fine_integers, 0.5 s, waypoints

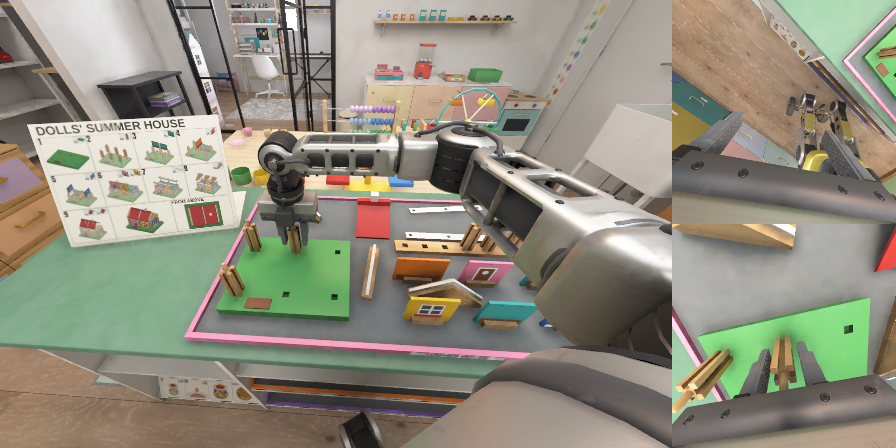R 490 -105 67, 0 0 -100, -47 -88 0, 36. L 243 322 318, 0 0 -100, 0 -100 0, 110. Base. Head -25 42. Camera 116 -35 444, 67 -32 -67, -42 -91 0
48981,-10453,6717,-30448,7644,15,3636,24268,32248,31810,31407,13,8,11000,0,0,0,-4372,7316

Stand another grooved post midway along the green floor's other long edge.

48905,-10573,10870,-30422,7635,108,3636,24238,32273,31823,31404,12,12,11000,-1,0,4,-4370,7316
